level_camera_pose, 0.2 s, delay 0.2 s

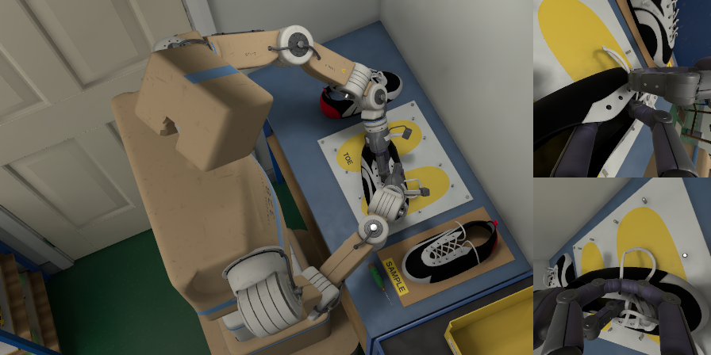R 161 1597 699, 26 76 59, 4 60 -80, 0, tips 0 -8 130, 0 5 132. L 125 1611 712, 17 72 -68, -24 -64 -73, 0, tips 0 6 146, 0 -4 147. Base. Camera 1660, -11 90 41, 99 12 0
R540899425526576559504560420000t500500500i500500500 L531903428517572432476436427000t500500500i500500500 B500500500

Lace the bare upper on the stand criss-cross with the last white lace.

R540899425526576559504560420003t500495499i500507498 L531903428517572433476436426000t500480489i500529481
